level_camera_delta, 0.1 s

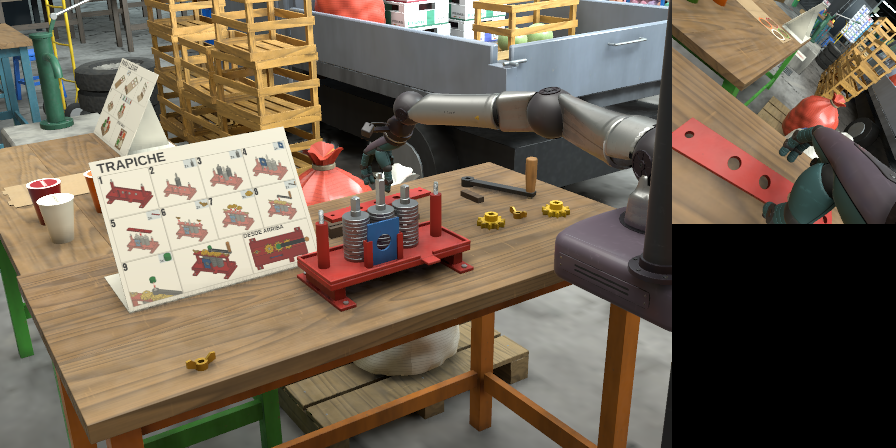R 74 645 1862, 0 100 0, -54 0 84, 60, tips 15 9 124, 23 85 125, 6 84 125, -10 41 66, -21 39 60. Base. Camera 707, -2 37 93, 100 5 0

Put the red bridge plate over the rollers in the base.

R499524501500500500499t500500500i500500500m500501500r500500499l501500499
